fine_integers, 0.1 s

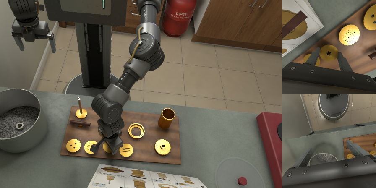R 350 -166 286, 0 0 -100, 0 100 0, 110. L 648 135 38, 0 0 -100, -80 -59 0, 57. Base. Camera 1007 140 980, -55 12 -82, 2 99 13
34978,-16648,28568,2,-31403,-33,11000,64802,13459,3839,28041,-14149,67,5741,0,0,0

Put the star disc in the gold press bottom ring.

34929,-16567,28600,3,-31411,-17,11000,62004,17596,5628,28771,-12632,62,4763,22,0,1
